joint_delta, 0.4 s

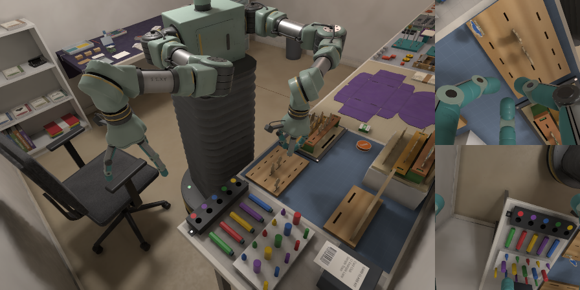R joints 93 -8 72 100 31 138 -55, 429 -456 307, 0 0 -100, 0 100 0, 142, tips 0 -82 147, 71 41 147, -71 41 147. L joints 90 11 -95 80 -119 104 -132, 527 8 162, -6 -1 -100, -97 -22 6, 19, tips 0 17 147, 15 -9 146, -15 -9 146. Torso joints 405. Base. Camera 947 -486 781, -65 34 -68, 53 84 -9

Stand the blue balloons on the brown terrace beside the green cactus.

R496499500503504500500500i500500500 L443353486259494456435501t500500500i500499500m500500500 T503 B500500500
